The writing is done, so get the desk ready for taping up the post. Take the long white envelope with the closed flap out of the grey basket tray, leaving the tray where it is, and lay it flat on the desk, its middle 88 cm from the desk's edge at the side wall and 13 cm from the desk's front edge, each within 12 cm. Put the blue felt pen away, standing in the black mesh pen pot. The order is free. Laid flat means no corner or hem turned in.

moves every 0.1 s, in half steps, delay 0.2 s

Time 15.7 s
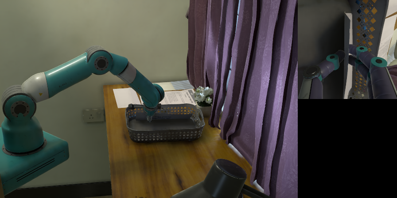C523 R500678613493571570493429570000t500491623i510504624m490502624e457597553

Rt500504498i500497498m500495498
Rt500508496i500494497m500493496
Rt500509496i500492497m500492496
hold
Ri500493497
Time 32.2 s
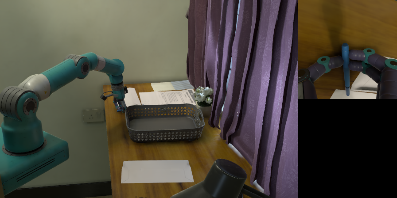C523 R468691651511599511451496587005t500488608i510508609m490507609e430615591

hold
hold
R500498500
R500492500
R498476501
R497458503
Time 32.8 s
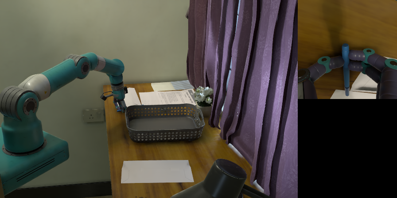C523 R469691651511599511451496587004t500489608i510508608m490507609e430614590

R494436506
R494424508500502500500
R505426503502506501500
R520438496505514503500
R536454487509522503500
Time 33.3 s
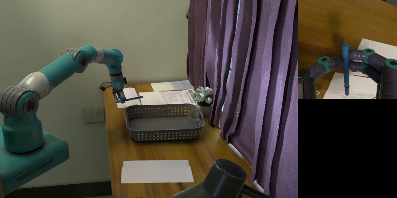C523 R468675652512599511452496587004t500489608i510508608m490507609e429606589

R547468482512528505500
R554476479512532507500
R556480479512532507500
R556480477514532506500
R556480472514534506500
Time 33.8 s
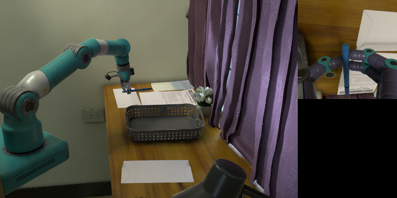C523 R479665648511598518475485596004t500489608i510508608m490507609e436603584

R556480470514532506500
R556480472514532504500
R556480470514532504500
R555482468514532506500
R555482467514532506500
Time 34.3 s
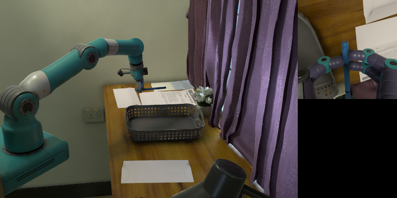C523 R494659641513595528506471596004t500489608i510507608m490507610e443601577

R555484467514532504500
R553484463514534504500
R553484461514532504500
R553482461514532506500
R553482461514532506500
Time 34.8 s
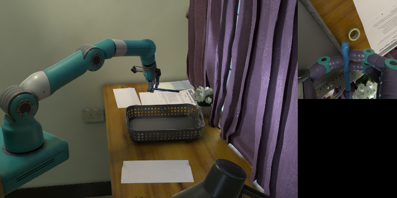C523 R509655631518592536536460584004t500489608i510507608m490507610e448599569

R552484457514532504500
R551484455516532504500i500497499m500495496
R551486453516532504500
R550488451514532504500
R549486449514532504500
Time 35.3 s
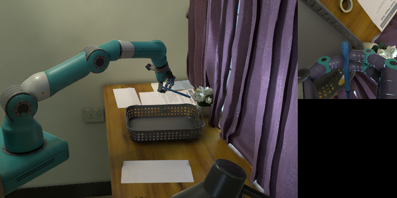C523 R524650620525587542561452563004t500489608i510507608m490507610e454599561

R547486448516532504500
R546488446516532504500
R546488446516532504500
R546486444516532504500
R545488440518532503500
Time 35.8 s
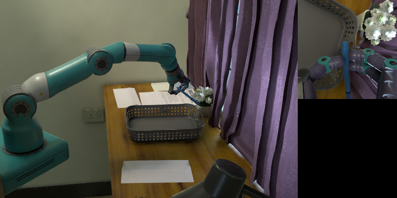C523 R537646605535582545579448534004t500489608i510507608m490507609e457598553

R541488437518532503500
R541488435515532502500
R541488435515530502500
R539490436518530503500
R536490434518532503500
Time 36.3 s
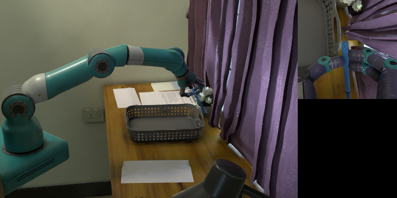C523 R549643588546576545585448500004t500489608i510507608m490507609e460597544

R533490431517532501500
R532490427517532501500
R532492426517530501500
R530492426517530501500
R528492427519532500500
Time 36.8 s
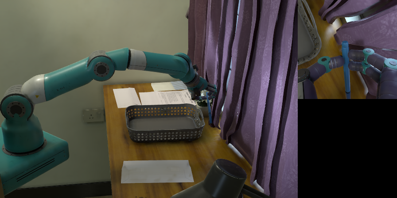C523 R559640569558570542582453467004t500489608i510507608m490507609e461597535

R525492425519532500500
R524492422518530499500
R521492418518530499500
R517492418518530499500
R515494418518530499500
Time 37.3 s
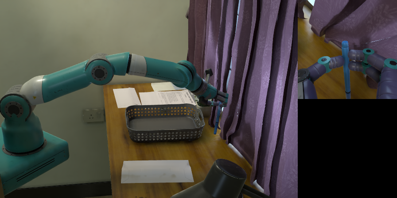C523 R567638548569563536568462437004t500489608i510507608m490507609e462596526

R514494416518532499500
R512494417518532499500
R510492415518530499500
R507494414518530497500
R502496411520530496500
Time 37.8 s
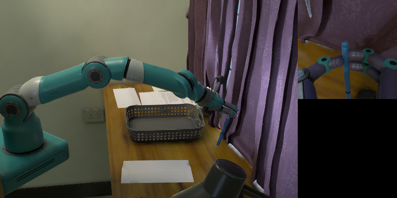C523 R571636525578557525545475414004t500489608i510507608m490507609e461596518

R498496413520530496500
R498494413519530494500
R497494415517528495500
R497496421516526497500
R499498442512520498500
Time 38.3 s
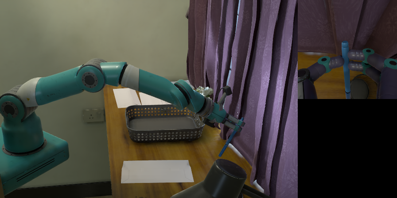C523 R571634500586550512519491402004t500489608i510507609m490507609e459596509

R499498463508514498500
R499500484
R501500496
hold
hold
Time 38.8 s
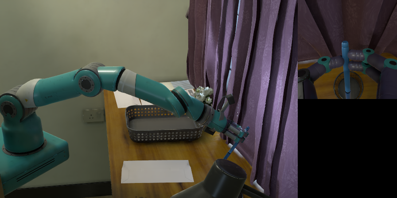C523 R571634488588548504505500400004t500489608i510507609m490507609e459597506

R502500501
R507502502501500498500
R511504503501500496500
R514508504500500494500
R514514504500500494500
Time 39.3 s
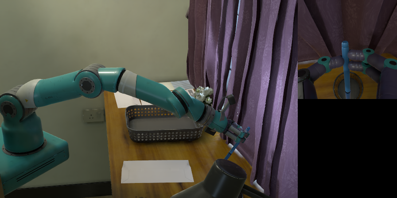C523 R572634489588547505505500400004t500489608i510507609m490507609e460599506

R513518502500500494500
R506526500500500494500
R500530500500500494500
R496534499500500494500
R494536500500500494500
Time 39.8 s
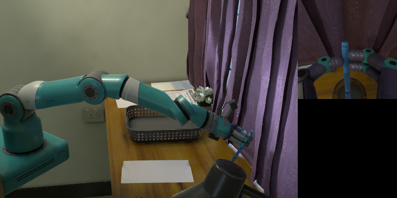C523 R574639489591542505505500400004t500489608i510507609m490507609e461603506

R494538500501500496500
R496538499501500496500
R496540499501500496500
R494542500501500496500
R494540500501500496500
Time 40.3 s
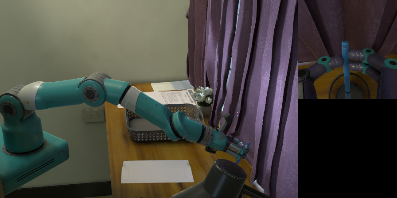C523 R573649489593537505505500400004t500489608i510507609m490507609e462606505

R493538498499500496500
R496536499499500496500
R498528499
R498518501501500498500
R498510501
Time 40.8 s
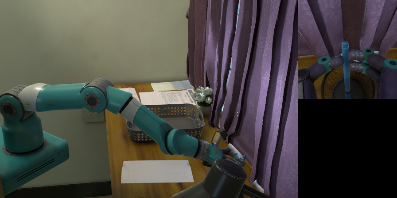C523 R572660489594533505505500400004t500489608i510507609m490507609e463611504

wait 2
R500500500
hold
Rt500504499m500496498
R500502500t500501499i500499499m500499499
Rt500499500i500501500m500501500
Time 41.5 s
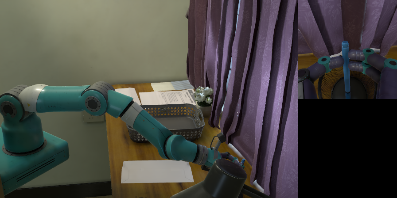C523 R571662489594533505505500400004t500489608i510507609m490507609e463612504

R498500501t500498500i500503500m500502500
R496496501t500496500i500504500m500504500
R494490500t500490501i500511500m500512500
R491486499t500487500i500515500m500516500
R487476500t500490500
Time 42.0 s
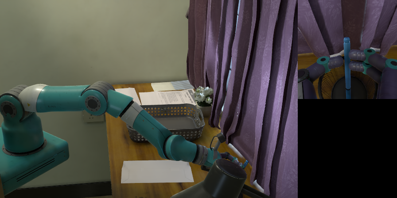C523 R571661489594533505505500400009t500486608i510510609m490509609e463610504

R481466500
R479454498
R479444498
R479434500
R482426501
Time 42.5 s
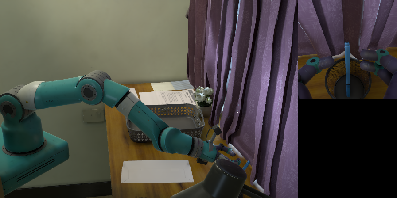C523 R566652488595532505505500400035t500475608i510524609m490524609e459598504

R484426501
R485434498
R487452500
R492468500
R498484501
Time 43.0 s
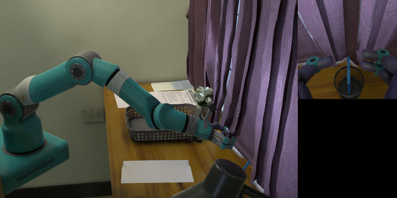C523 R562633488594532505505500400035t500474608i510524609m490524609e452585506

hold
R500500500
hold
hold
hold
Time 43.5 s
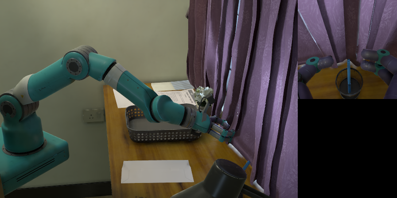C523 R561630488594533505505500400035t500474608i510524609m490524609e451584506

hold
hold
hold
hold
hold
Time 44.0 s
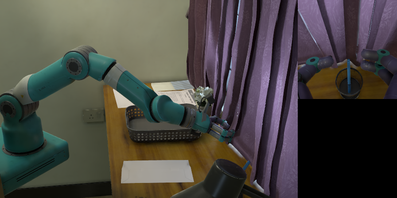C523 R561630488594533505505500400035t500474608i510524609m490524609e451584506

done
